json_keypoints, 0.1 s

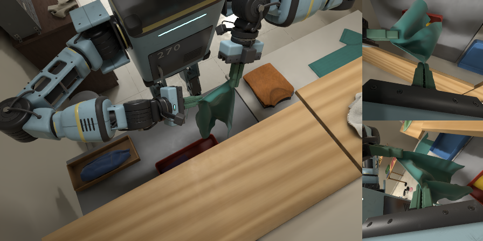R 333 -66 411, 0 88 -47, 72 -33 -61, 2. L 359 41 463, 42 -34 -84, 15 94 -30, 2. Base. Camera 610 -234 1045, -35 13 -93, 47 88 -6
{"right": {"points": [332.2, -172.3, 466.9, 324.8, -62.5, 417.7, 340.7, -69.7, 404.3]}, "left": {"points": [308.1, 82.1, 563.8, 360.2, 51.7, 459.5, 356.8, 31.1, 466.1]}, "base": [0.0, 0.0, 0.000]}

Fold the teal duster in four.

{"right": {"points": [333.0, -172.4, 468.8, 325.9, -62.5, 419.8, 342.1, -70.2, 405.5]}, "left": {"points": [308.5, 83.0, 563.7, 360.6, 53.2, 459.2, 357.1, 31.7, 466.1]}, "base": [0.1, 0.0, 0.000]}
